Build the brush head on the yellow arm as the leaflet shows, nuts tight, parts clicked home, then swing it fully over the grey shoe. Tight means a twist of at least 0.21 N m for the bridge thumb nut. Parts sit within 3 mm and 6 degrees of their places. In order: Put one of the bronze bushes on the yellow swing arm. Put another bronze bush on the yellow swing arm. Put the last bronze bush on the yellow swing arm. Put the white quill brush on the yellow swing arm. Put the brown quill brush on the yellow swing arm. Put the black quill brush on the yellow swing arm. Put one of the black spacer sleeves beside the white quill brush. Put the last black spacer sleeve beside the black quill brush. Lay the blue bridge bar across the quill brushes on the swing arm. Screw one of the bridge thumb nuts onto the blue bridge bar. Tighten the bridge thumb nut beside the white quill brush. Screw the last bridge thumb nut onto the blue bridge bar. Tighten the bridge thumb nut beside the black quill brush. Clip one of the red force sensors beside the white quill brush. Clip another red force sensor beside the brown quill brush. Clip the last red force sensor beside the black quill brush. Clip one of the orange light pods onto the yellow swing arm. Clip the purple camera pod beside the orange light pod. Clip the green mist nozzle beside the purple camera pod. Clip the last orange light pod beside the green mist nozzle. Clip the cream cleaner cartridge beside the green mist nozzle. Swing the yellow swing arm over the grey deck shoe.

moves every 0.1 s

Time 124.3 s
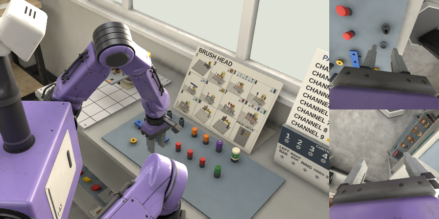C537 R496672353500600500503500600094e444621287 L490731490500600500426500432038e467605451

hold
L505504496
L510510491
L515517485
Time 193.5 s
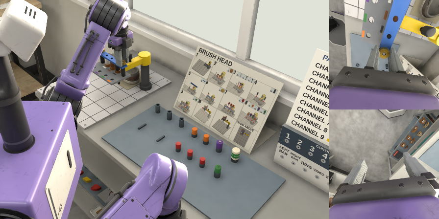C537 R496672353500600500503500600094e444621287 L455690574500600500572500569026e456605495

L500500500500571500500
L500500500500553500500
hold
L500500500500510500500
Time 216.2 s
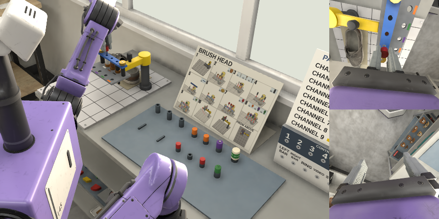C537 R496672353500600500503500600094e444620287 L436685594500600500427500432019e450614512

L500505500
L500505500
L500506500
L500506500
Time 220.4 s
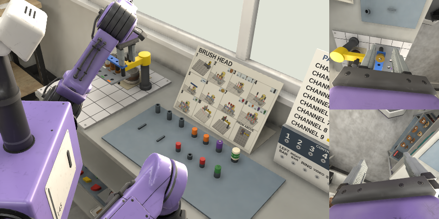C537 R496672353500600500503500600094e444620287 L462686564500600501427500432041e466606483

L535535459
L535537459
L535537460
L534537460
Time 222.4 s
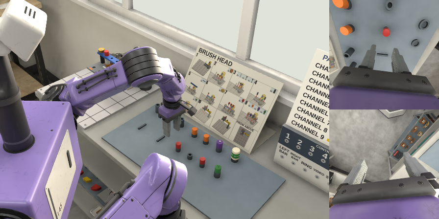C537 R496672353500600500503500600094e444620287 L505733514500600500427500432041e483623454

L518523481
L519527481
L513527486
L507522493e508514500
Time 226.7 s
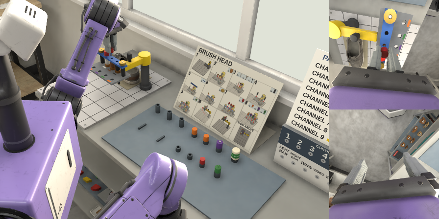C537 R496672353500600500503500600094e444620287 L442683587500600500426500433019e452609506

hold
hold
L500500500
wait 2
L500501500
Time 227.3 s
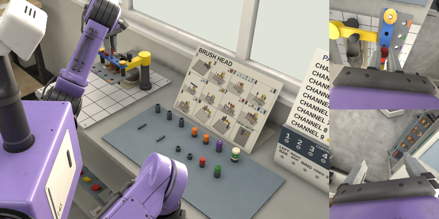C537 R496672353500600500503500600094e444620287 L442684587500600500426500433019e452609506

L500503500
L500505500
L500506500
L500506500
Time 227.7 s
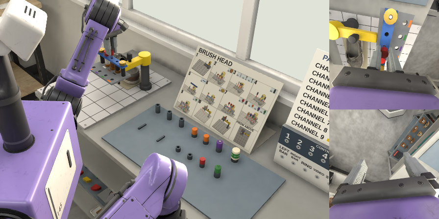C537 R496672353500600500503500600094e444620287 L442686587500600500426500433019e452610506

L500506500
L500507500
L500506500
L500506500
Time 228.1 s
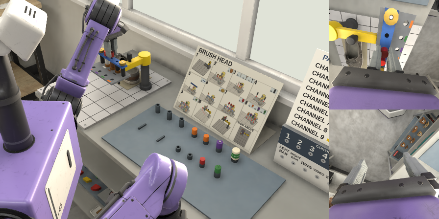C537 R496672353500600500503500600094e444620287 L442688587500600500426500433019e452610507

L500506500
L500506499
L500507499
L500507500
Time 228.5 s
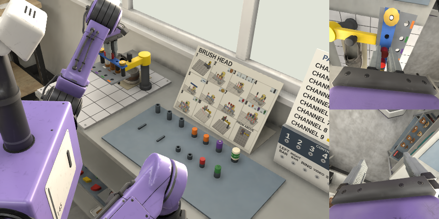C537 R496672353500600500503500600094e444620287 L442690587500600500426500433019e453611507

L500509500
L500511500
L500513500
L500515500
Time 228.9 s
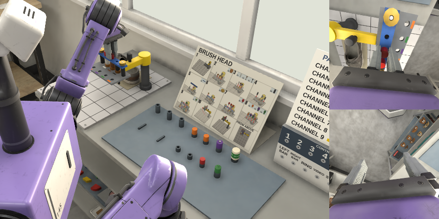C537 R496672352500600500503500600094e444620287 L442690587500600501426501433019e453611507

L500502502500500500500
L500502501499500500500
hold
hold
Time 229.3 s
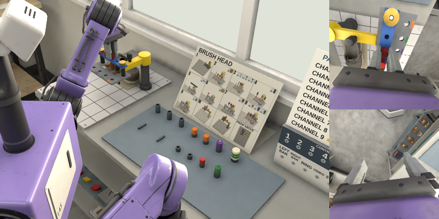C537 R496672353500600500503500600094e444620287 L442690587500600501426500433019e453611507

hold
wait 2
L500499500
L500497500
hold
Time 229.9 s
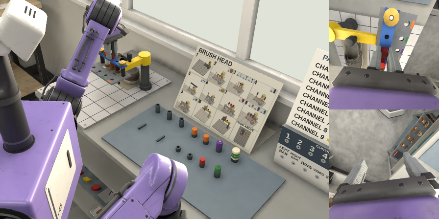C537 R496672353500600500503500600094e444620287 L442690587500600501426500433019e453611507

hold
hold
L500498500
L500499500500500500513
hold
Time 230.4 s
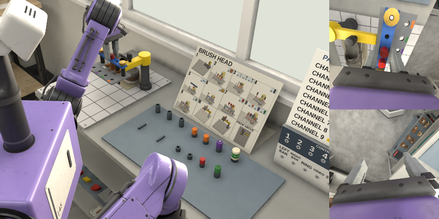C537 R496672353500600500503500600094e444620287 L442690587500600501426500433032e453610507

hold
hold
L500499500
L500491500
L502481498500500500509
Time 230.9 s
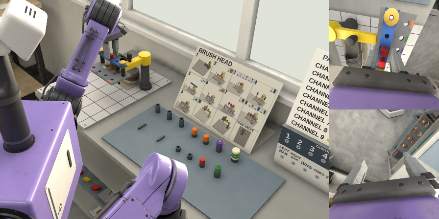C537 R496672353500600500503500600094e444620287 L442688587500600500426500433032e452610507

L509475490
L518475479
L529484467
L537494458
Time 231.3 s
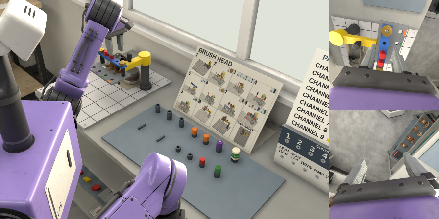C537 R496672353500600500503500600094e444620287 L449681579500600501426500433041e454606499

L542507453499500500500e523492459
L543516452e524497460
L542523453e523500462
L541527454e521503464
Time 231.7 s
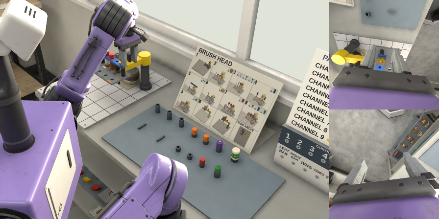C537 R496672353500600500503500600094e444620287 L465687563500600501426500433041e463604485

L540529455
L540529455
L539529455
L540529455
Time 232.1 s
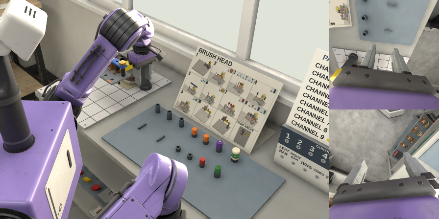C537 R496672353500600500503500600094e444620287 L479697547499600500426500433041e469606473

L539529456
L540529456500499499500e514511471
L539529456e513513471
L540529455e512514472
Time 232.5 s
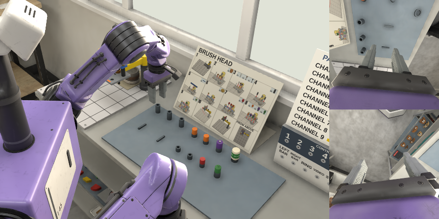C537 R496672353500600500503500600094e444620287 L491706533500600501426500432041e474609462

L540529455e510514475
L540528456e510515476
L540528456e509515479
L540529456e506510488
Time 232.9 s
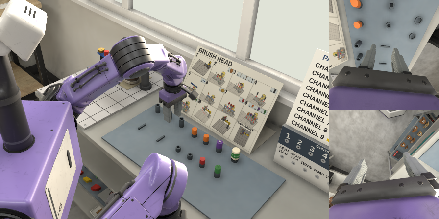C537 R496672353500600500503500600094e444620287 L507718516500600501427500432041e478615453

L539529456e504505496
L539528457e504504501
L535525461e505506501
L531521466e506510499
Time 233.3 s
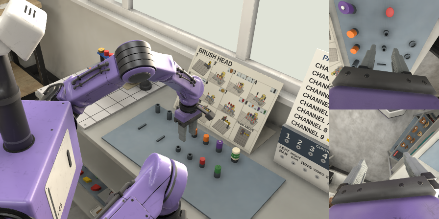C537 R496672353500600500503500600094e444620287 L520728501500600501427500432041e479617452

L524516474e505508500
L517511481e504505503
L510506490e502501505
Le501500504
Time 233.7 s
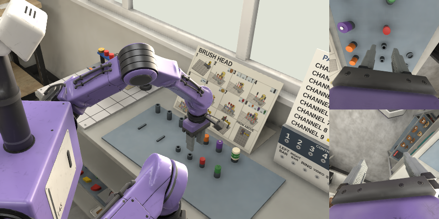C537 R496672353500600500503500600094e444620287 L526731495500600501427500432041e481620452

hold
hold
hold
L506506493
L513513486
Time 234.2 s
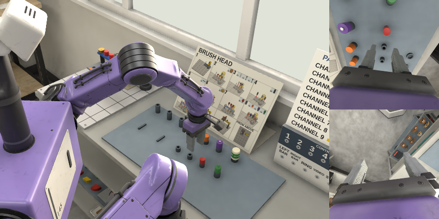C537 R496672353500600500503500600094e444620287 L526732495500600500427500432041e481620452

L518523480
L519528480
L513527486
L506522493
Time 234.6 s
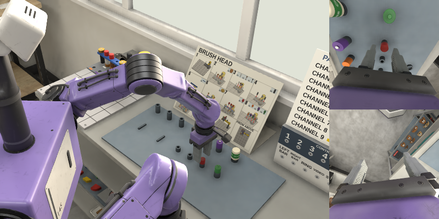C537 R496672353500600500503500600094e444620287 L533741488500600501427500432041e485627450

L501514498
hold
hold
hold
hold
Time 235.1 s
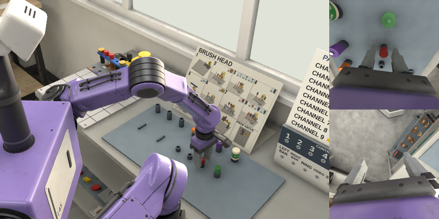C537 R496672353500600500503500600094e444620287 L533744487500600500427500432041e486629451

L500500500499500500460
hold
hold
hold
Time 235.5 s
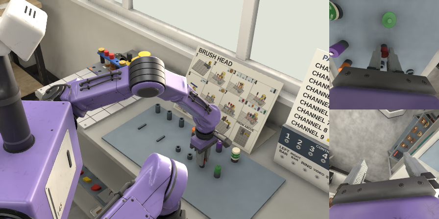C537 R496672353500600500503500600094e444620287 L533744487500600500427500432019e486629452

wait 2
L500488500
L499475501
L494463507e485473502
L486458514e482469506
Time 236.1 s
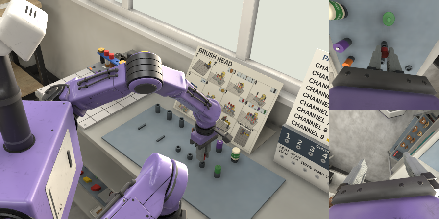C537 R497672353500600500503500600094e444620287 L532737488500600500426500432019e484624451

L477457525e479467510
L470459533e477468511
L465461539
L462463542
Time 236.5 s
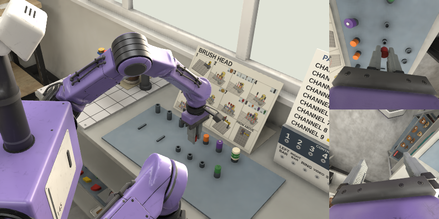C537 R496672353500600500503500600094e444620287 L525724496501600500426500432019e476613455

L460465543
L459467544
L459468544e481483512
L459469545e483486511
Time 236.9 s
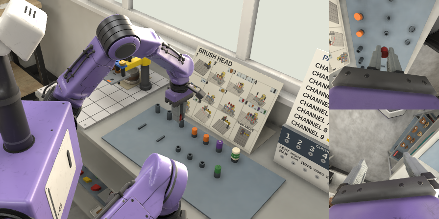C537 R496672353500600500503500600094e444620287 L509710513501600499427500432019e468604461

L459469545e483487513
L459470545
L459471546
L458471546
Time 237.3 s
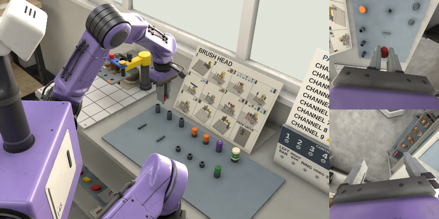C537 R496672353500600500503500600094e444620287 L495700529501600499426500432019e461600467

L459471546
L458471546
L458471546e488496520
L458471546e495500518
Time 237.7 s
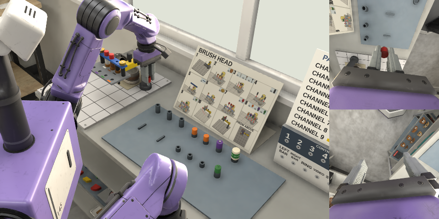C537 R496672353500600500503500600094e444620287 L480689545501600499427500432019e455597475

L459471546e499503519
L459472546e500506522
L459473547501501501500e499507526
L458477547e499509530
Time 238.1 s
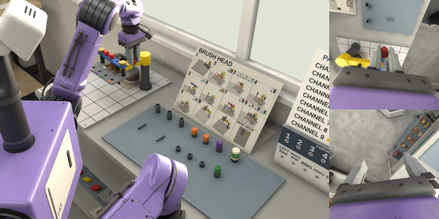C537 R496672353500600500503500600094e444620287 L466679561500600499426500432019e454598483

L457485547e498511535
L458496545e494513538
L467511537
L477521526
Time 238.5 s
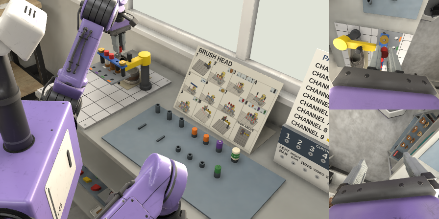C537 R496672353500600500503500600094e444620287 L451677577500600499426499433019e452602496

L488524514
L495520505
L499512500
hold
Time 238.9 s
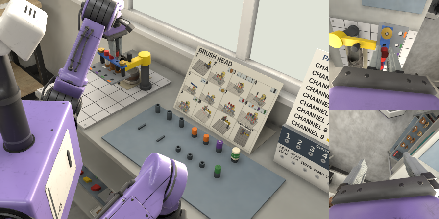C537 R496672353500600500503500600094e444620287 L448684581500600500426500433019e452605500

hold
hold
hold
L501502500
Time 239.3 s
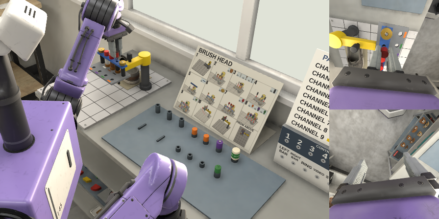C537 R496672353500600500503500600094e444620287 L448684580500600500426500433019e452605500

L501503500
L500505500
L500506500
L500507500
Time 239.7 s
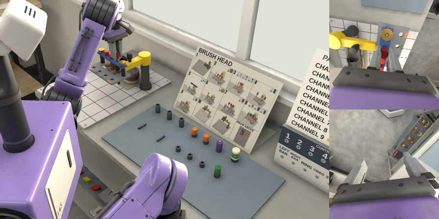C537 R496672353500600500503500600094e444620287 L448686580500600500426500433019e452605501

L500506500
L500506500
L500506500
L500507500
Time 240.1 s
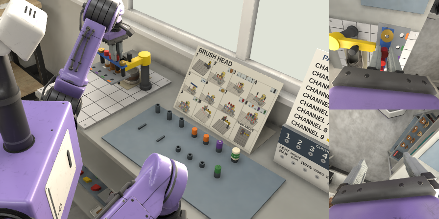C537 R496672353500600500503500600094e444620287 L448688580500600500426500433019e452606501

L500507499
L500506499
L500506500
L500506500
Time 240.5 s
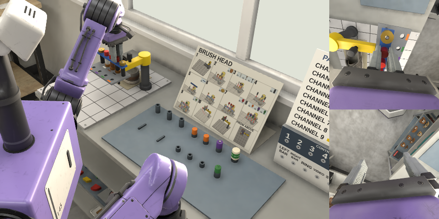C537 R496672353500600500503500600094e444620287 L448690580500600500426500433019e452606502

L500509500
L500511500
L500513500
L500515500
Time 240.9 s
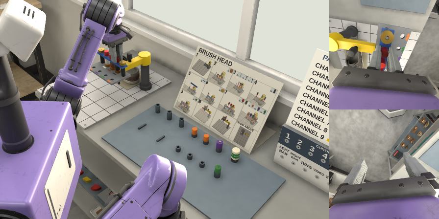C537 R496672352500600500503500600094e444620287 L448690580500600501426501433019e453606502

L500517500
L500502501499500500500
hold
L500501501
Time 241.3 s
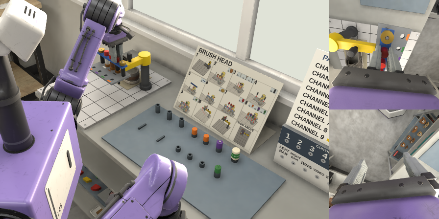C537 R496672353500600500503500600094e444620287 L449691580500600501426500433019e452606502

hold
hold
hold
L500499500
L500497500
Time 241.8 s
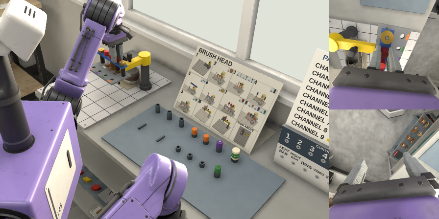C537 R496672353500600500503500600094e444620287 L449691580500600500426500433019e452606502

L500496500
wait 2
L500498500
L500500500500500500513
hold
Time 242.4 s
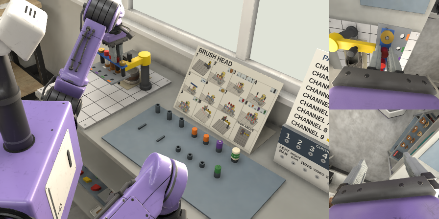C537 R496672353500600500503500600094e444620287 L449690580500600501426500433025e452606501

hold
L500501500
L500499500
L500491500
L502481498500500500510
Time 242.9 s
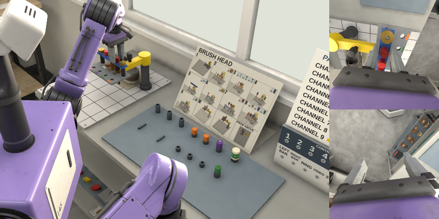C537 R496672353500600500503500600094e444620287 L449690580500600500426500433032e452606501

L511475493
L522476486
L537487478
L547500472499499500500
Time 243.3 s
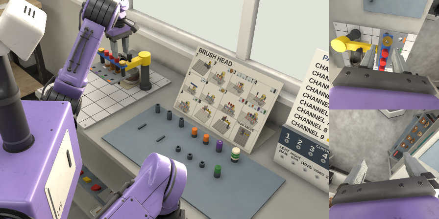C537 R496672353500600500503500600094e444620287 L455682576500600501426500433042e454603496

L551516469
L550528470
L548535471e526510483
L547538472e526512485
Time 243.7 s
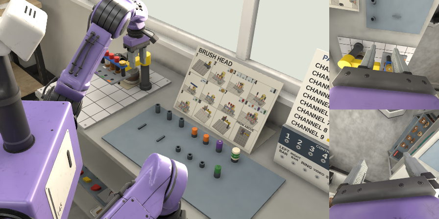C537 R496672353500600500503500600094e444620287 L473690566500600500426500432042e462605488

L546539472e525514486
L546539472e523515488
L546539472e523516489
L546539472e523518490
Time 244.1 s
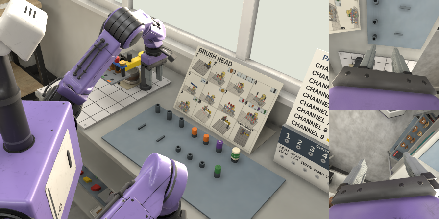C537 R496672353500600500503500600094e444620287 L489704556499600500426499432042e471610484

L546540472
L546540472
L546539472
L545538473
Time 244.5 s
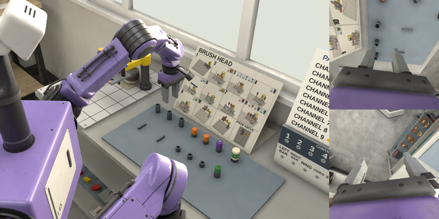C537 R496672353500600500503500600094e444620287 L506718546499600500426499432042e479618481

L541534476
L535530479
L527523484
L519516488
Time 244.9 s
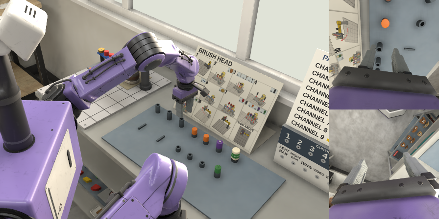C537 R496672353500600500503500600094e444620287 L518728539499600500426499432042e485626479

L511509493
hold
hold
hold
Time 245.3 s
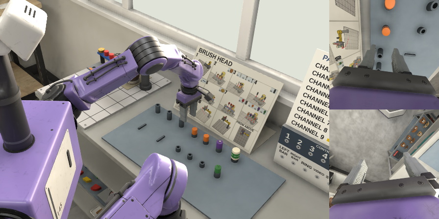C537 R496672353500600500503500600094e444620287 L522732537500600500426500432042e486628479

L506506494
L513514487
L519523482e510518490
L519528481
